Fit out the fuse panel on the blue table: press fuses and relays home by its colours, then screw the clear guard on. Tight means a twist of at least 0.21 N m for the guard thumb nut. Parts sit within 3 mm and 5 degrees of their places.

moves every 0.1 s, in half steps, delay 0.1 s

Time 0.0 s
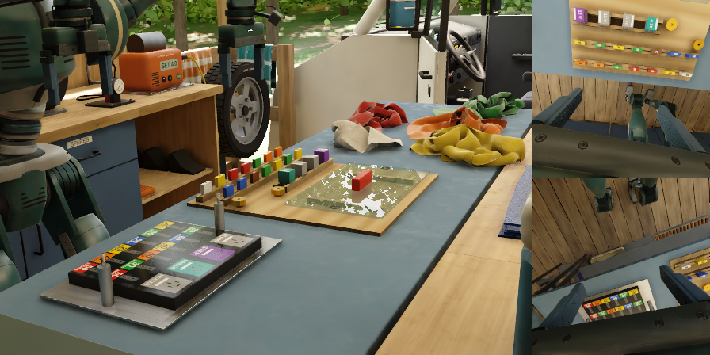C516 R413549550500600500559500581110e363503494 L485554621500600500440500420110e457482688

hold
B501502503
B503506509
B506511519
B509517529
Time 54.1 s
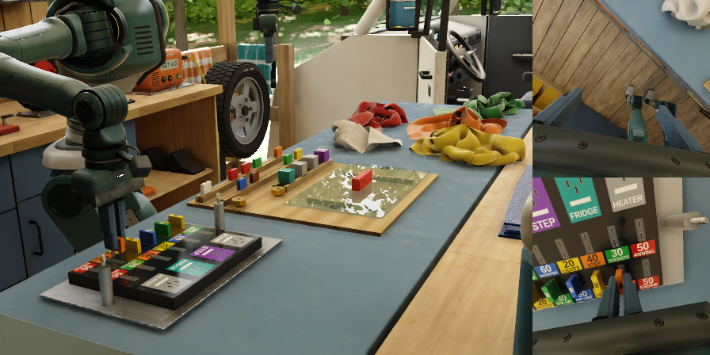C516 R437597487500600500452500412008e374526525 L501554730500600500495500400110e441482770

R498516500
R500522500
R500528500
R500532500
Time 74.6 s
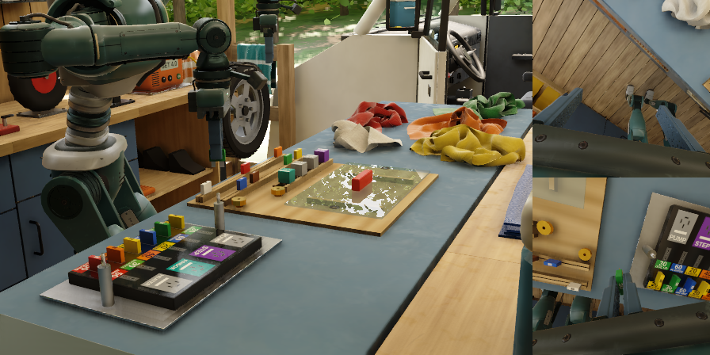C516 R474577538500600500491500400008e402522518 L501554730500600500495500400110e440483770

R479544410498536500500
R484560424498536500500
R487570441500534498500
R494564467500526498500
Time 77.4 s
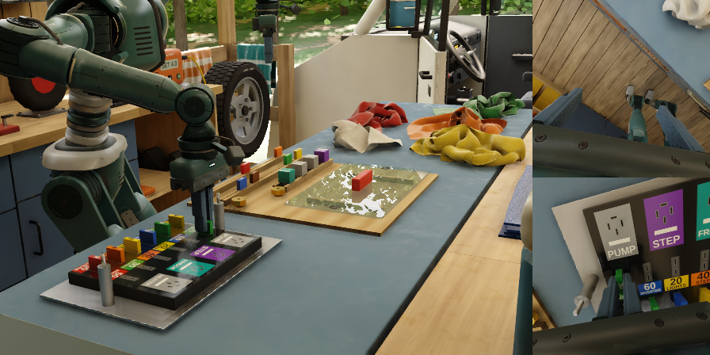C516 R469602515500600500452500413008e399522518 L501555731500600500495500400110e441483770

R500496500
hold
hold
hold
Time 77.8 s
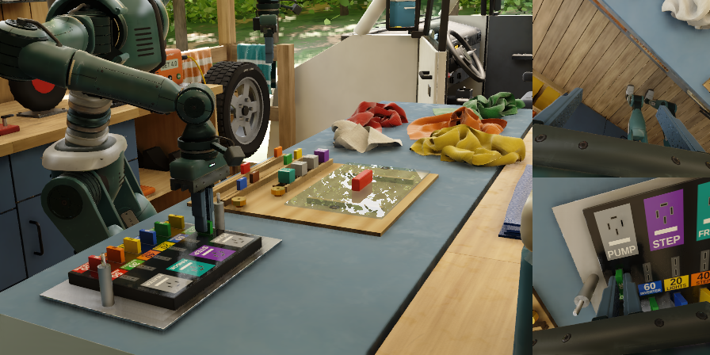C516 R469602515500600500452500412008e398523518 L502554730500600500495500400110e440483770

R500496500500500500517
hold
hold
hold
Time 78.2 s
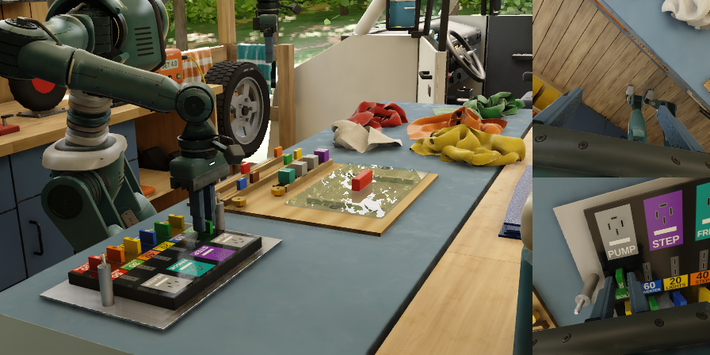C516 R469601515500600500452500412024e398522518 L501554730500600500495500400110e440483770

R500498500
R500482500
R500462502500496500500
R501450504500486500500
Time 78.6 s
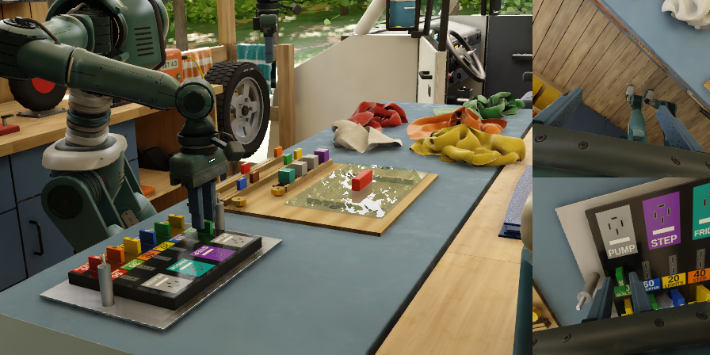C516 R469599515500600500452500412025e397522518 L502554730500600500495500400110e441483770

R502446510500474500500
R504444524500466500500
R506446535500462500500
R511456547500462502500
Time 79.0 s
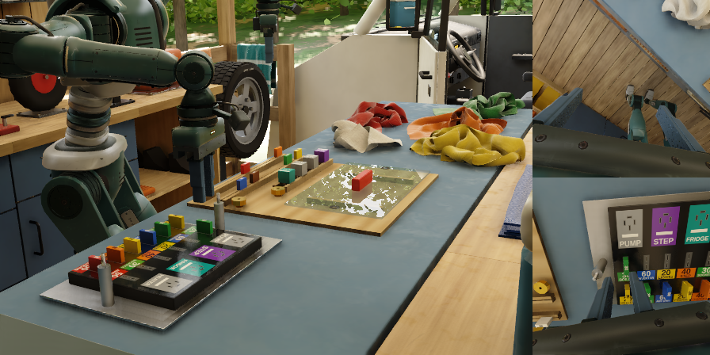C516 R470587518501600500470500405025e395522518 L501554730500600500495500400110e441483770

R514466556500462502500
R516478564500462500500
R514486567500462500500
R514494567500462500500
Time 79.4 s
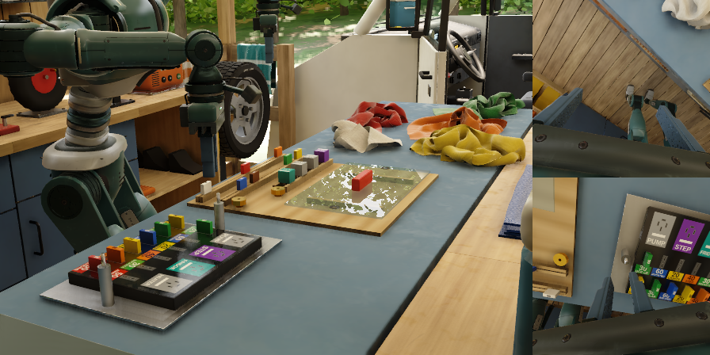C516 R473581530500600500497500400025e398522518 L502554730500600500495500400110e441483770

R516498566502462502500
R516502566502462502500
R516506566500462500500
R516510566500462500500
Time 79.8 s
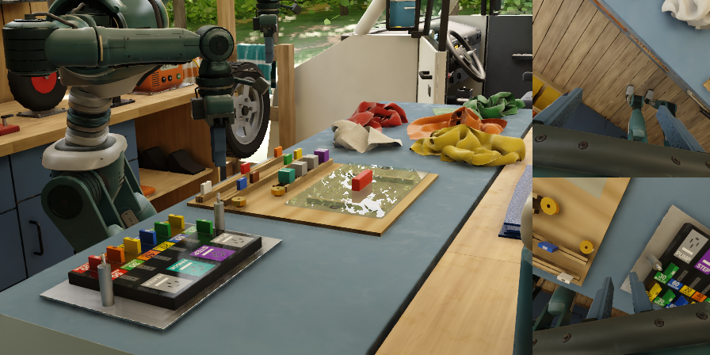C516 R475580544499600500525500403025e404522518 L502554730500600500495500400110e441483770

R516514566500462500500
R516516566502462500500
R514518567502462500500
R516520564500462500500e554498506 Le500500500
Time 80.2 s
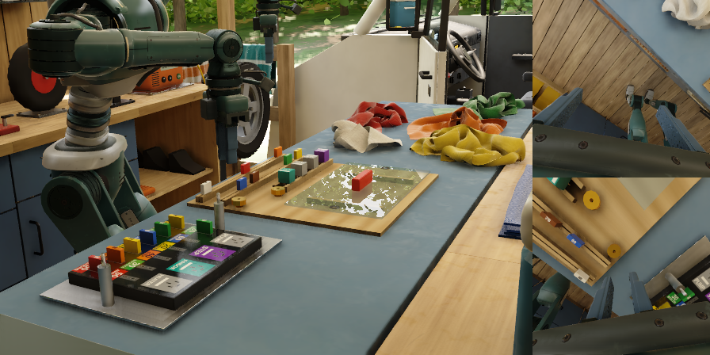C516 R478583558500600501551501414025e414522518 L502554730500600500495500400110e441483770

R515524562500462500500
R515526560500462500500
R513532561500462500500
R514534556502464500500
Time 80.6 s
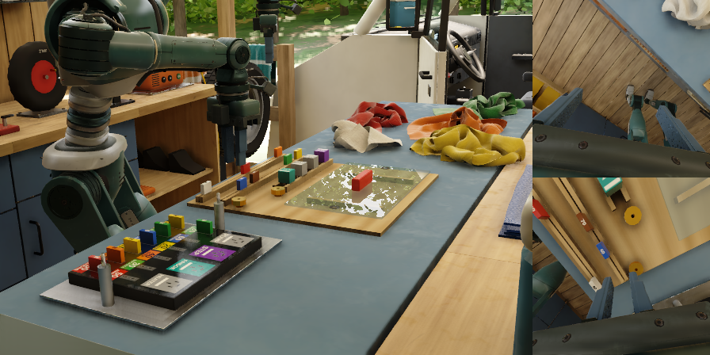C516 R481588571499600500572501431025e425522520 L501554730500600500495500400110e441483770

R511536549502466500500
R508534533500472500500
R503528518500480500500
R501516508
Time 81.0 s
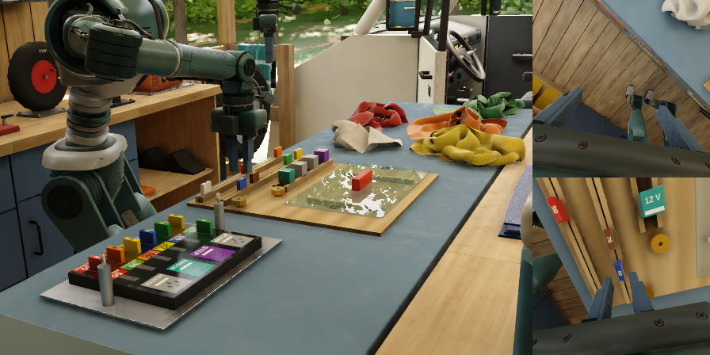C516 R483596580499600500586501449025e435525523 L502554730500600500495500400110e441483770

R500506502
hold
hold
R500510498500498498500
R500520498
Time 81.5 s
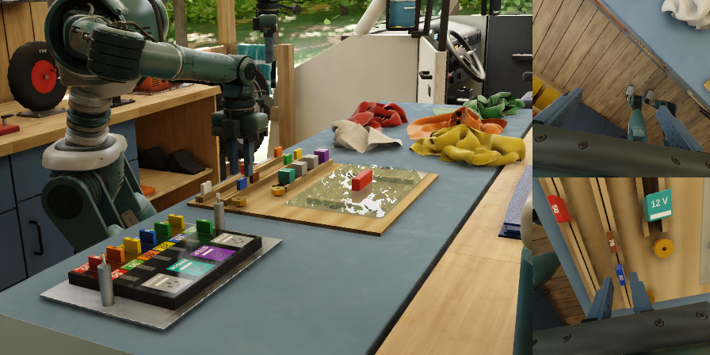C516 R483597581499600501587501451025e436526524 L502554730500600500495500400110e441483770

R500528500
R500528500
R500520500
hold
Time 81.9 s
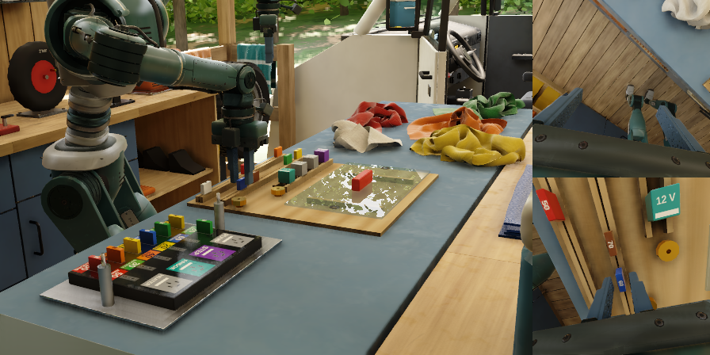C516 R483602581500600500588500452025e437527524 L502554730500600500495500400110e441483770

hold
R500500500500500500475
hold
hold
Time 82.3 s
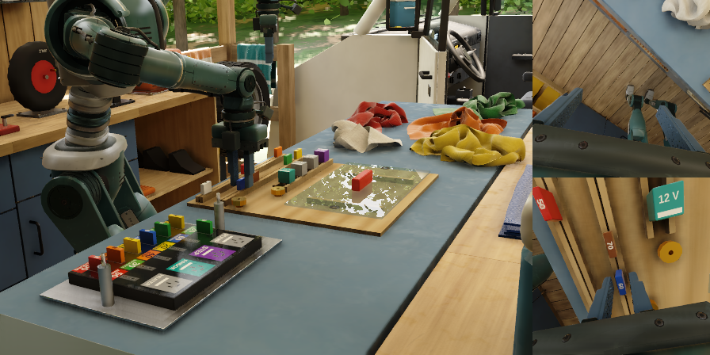C516 R483603581500600501588500452020e437528524 L501554730500600500495500400110e441483770

hold
hold
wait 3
R500496500
R500480498500504500500
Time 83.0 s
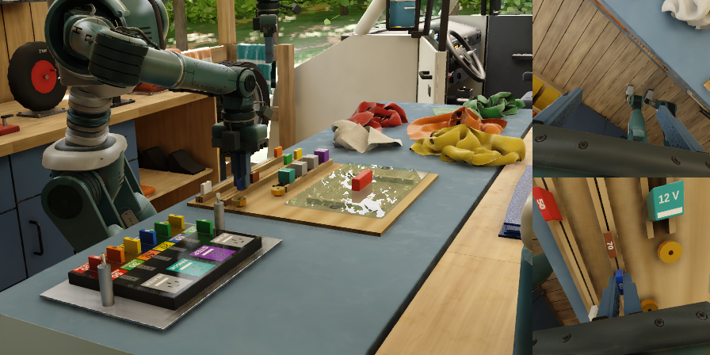C516 R483603581500600501588500452008e437528524 L501554730500600500495500400110e441483770

R499464494500508500500
R494452481500520500500
R489450463500530500500
R484454448500534500500
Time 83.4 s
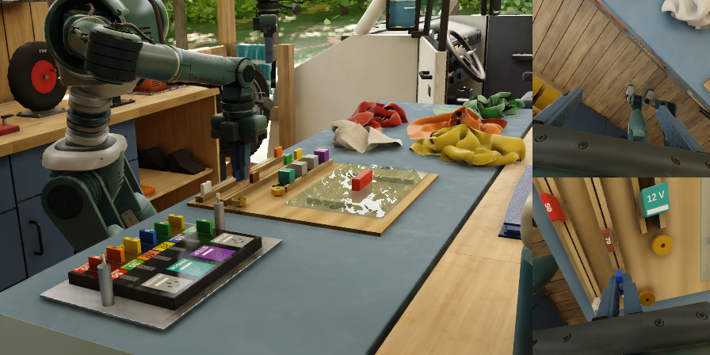C516 R483597579500600500584500446008e434526523 L502554730500600500495500400110e441483770

R483458440500536500500
R482464436500538500500
R481470432500538500500
R481476430500538500500
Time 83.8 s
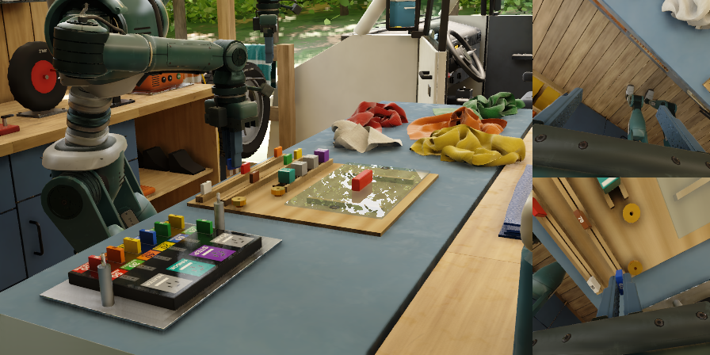C516 R480588567501600501567500426008e422523519 L501554730500600500495500400110e441483770

R481478430500538502500
R481480428500536502500
R481482428500536500500
R479486429498538500500
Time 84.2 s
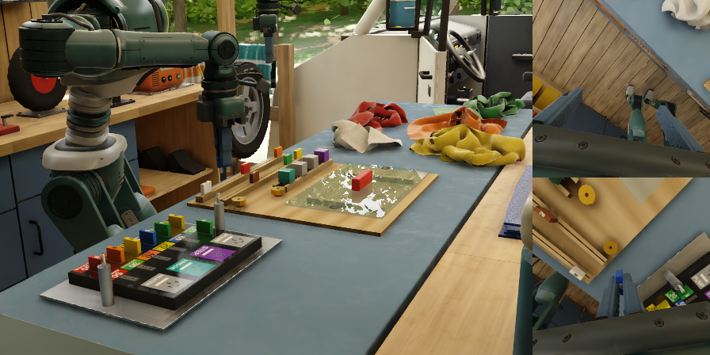C516 R476583552500600501545501411008e409522518 L501554730500600500495500400110e441483770

R479490429498538500500
R480494426500538500500
R480496426500538500500e462506505 Le500500500
R480500426500536500500e468508504
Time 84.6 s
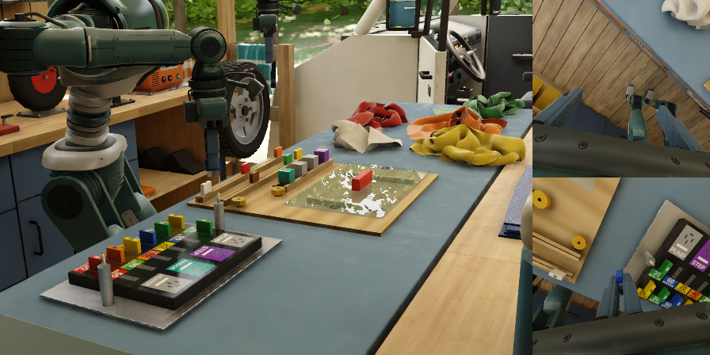C516 R472581537500600501518500402008e399521518 L502554730500600500495500400110e441483770

R480504426500536500500e472506505
R479512429500538500500
R481518430498538500500
R481528432498538500500
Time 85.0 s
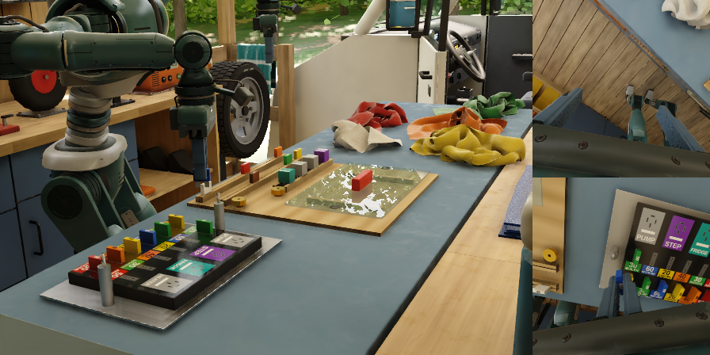C516 R468581521500600501491501400008e393522519 L501554730500600500495500400110e440483770

R485538438500536500500
R487548452500536500500
R492554465498534500500
R496548480498526500500
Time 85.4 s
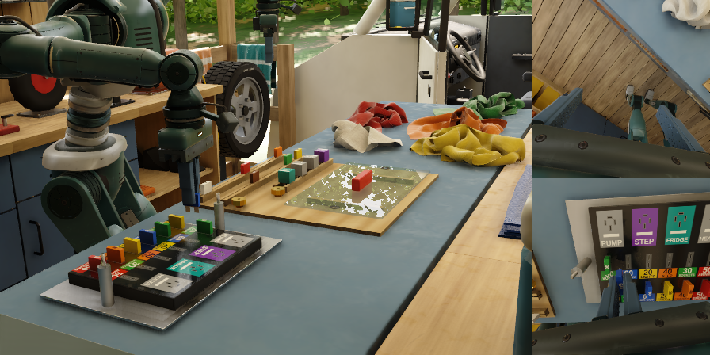C516 R465589509500600501465501406008e391522519 L501554730500600500495500400110e440483770

R499538492500518500500
R500520498500510500500
R500506500
hold
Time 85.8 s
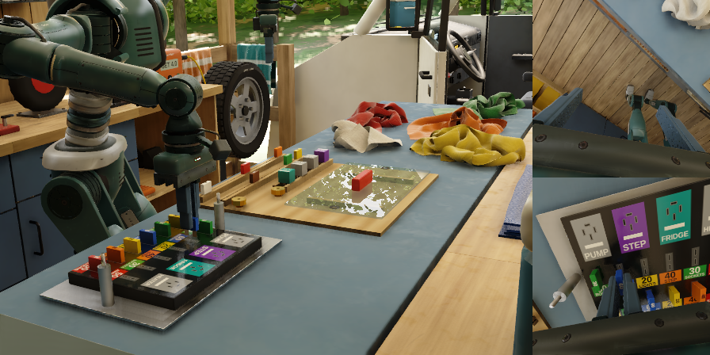C516 R464597506500600500452500412008e393522519 L502554730500600500495500400110e440483770

hold
R500504500
R500510500
R500514500
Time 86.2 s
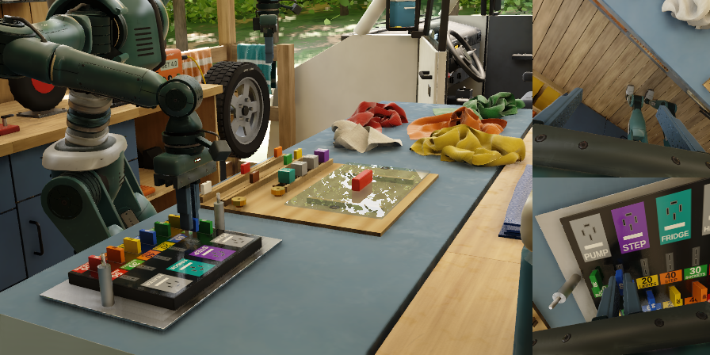C516 R464598506500600500452500413008e393522519 L501554730500600500495500400110e440483770

R500516500
R500522500
R500530500
R500534500
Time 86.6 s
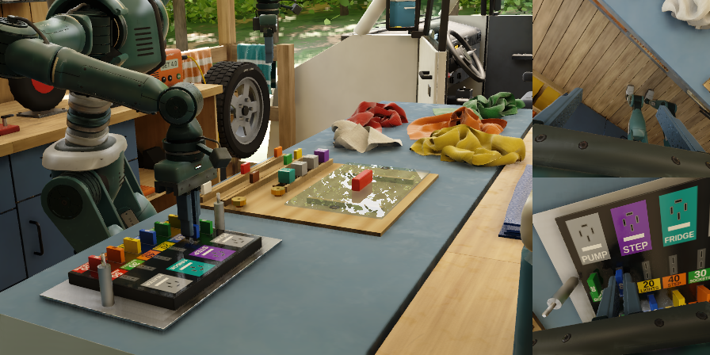C516 R464601506500600500452500413008e394522519 L501554730500600500495500400110e441483770

R500538500
R500532500
hold
hold
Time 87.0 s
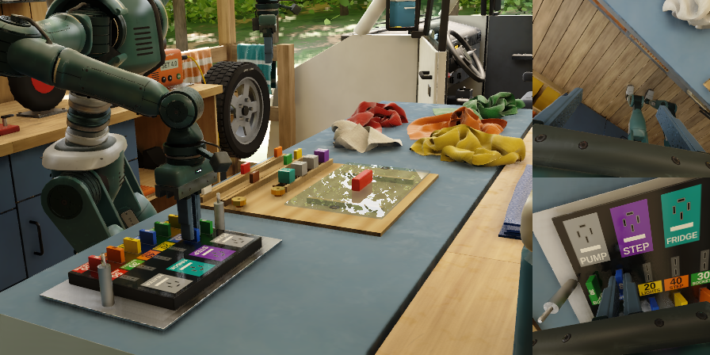C516 R464602506500600500451500413008e395522518 L501555731500600500495500400110e441483770

R498514500
R498500500
R500496500
hold
hold
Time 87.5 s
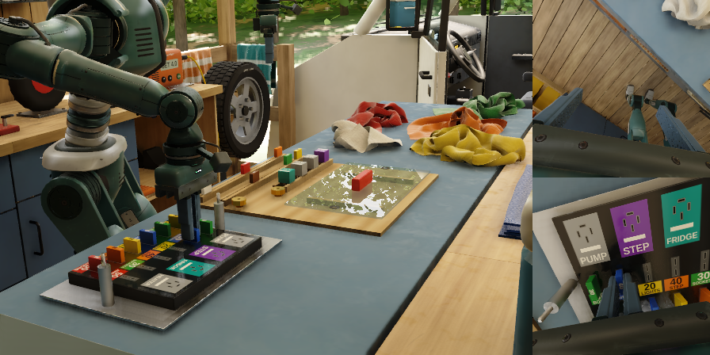C516 R465602506500600500452500412008e394522519 L502554730500600500495500400110e440483770

hold
R500496500500500500517
hold
hold
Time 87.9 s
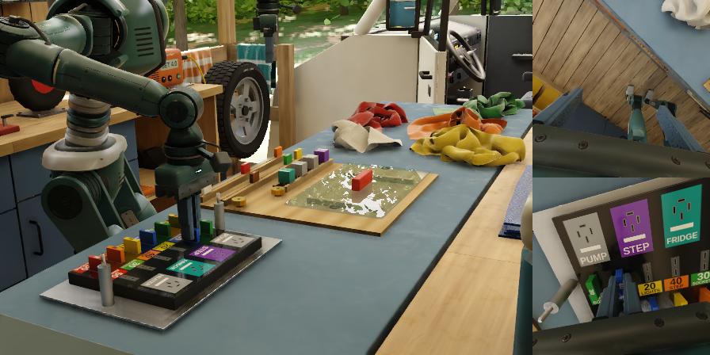C516 R465602506500600500452500412012e394522518 L502554730500600500495500400110e440483770

hold
R500498500
R498480500e490508502 Le502500500
R501462506500496500500
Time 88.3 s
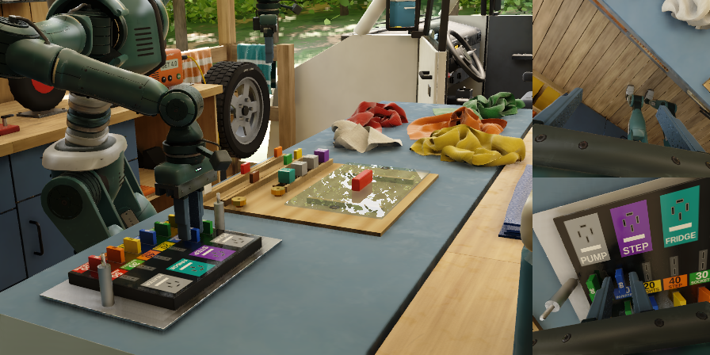C516 R464601506500600500452500413025e394522519 L502554730500600500495500400110e440483770

R509448525500488500500
R519444547500478500500
R529450572500472500500
R537462589500468500500
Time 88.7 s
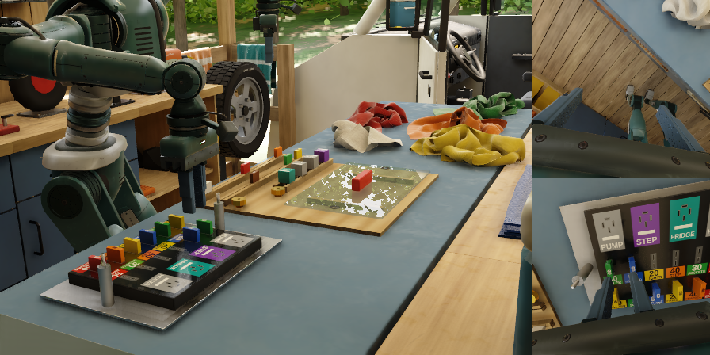C516 R467590513501600500461500408025e392522519 L501554730500600500495500400110e441483770

R538474597500468502500
R540480598500468502500
R541484600500466500500
R541488600500466500500
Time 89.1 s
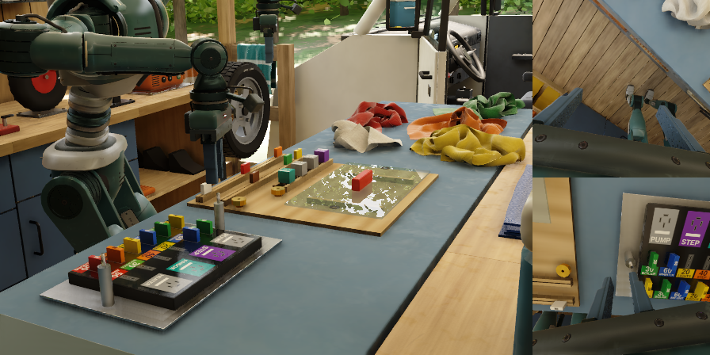C516 R475584533500600499484499401025e400522518 L501554730500600500495500400110e441483770

R541490600502468500500
R543492600502468500500
R543494602500468500500
R541496602500468500500e592492516 Le500500500
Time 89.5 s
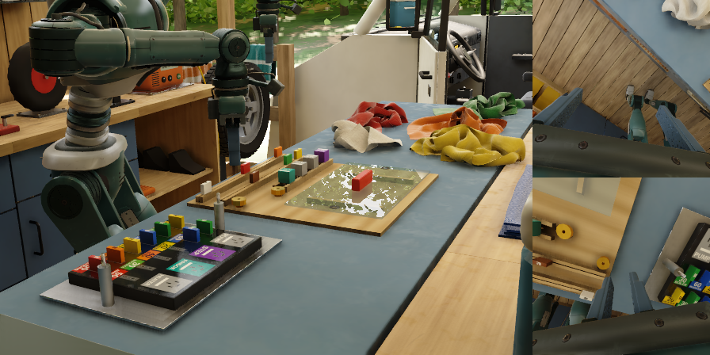C516 R483582554500600500508500400025e414522518 L501554730500600500495500400110e441483770

R541498602502468500500
R543498600502468500500
R541500600500466500500
R541502602500466500500
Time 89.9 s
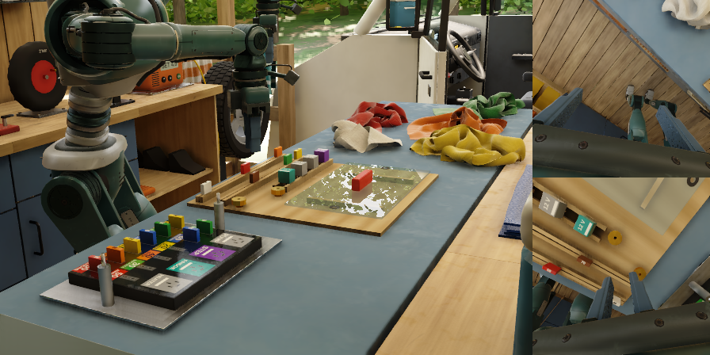C516 R491582576500600500531500405025e434521523 L501554730500600500495500400110e441483770

R541504602502468500500
R541506602502468500500e588500559
R541508600500468500500e585498566
R541510600500468498500e580502571
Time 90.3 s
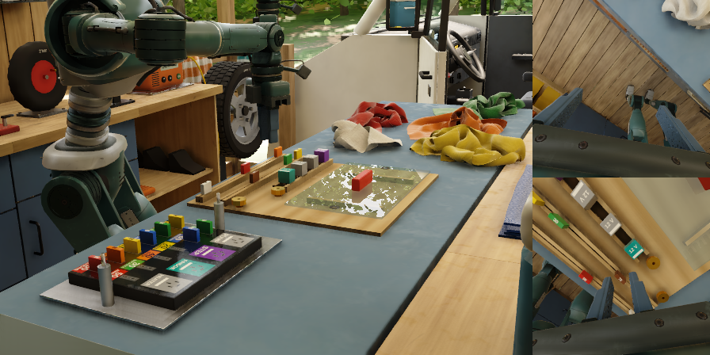C516 R499583597500600500553500415025e454521534 L502554730500600500495500400110e441483770

R541512600502468498500e573504576
R541514600502468500500
R540520598500468500500
R538526599500468500500
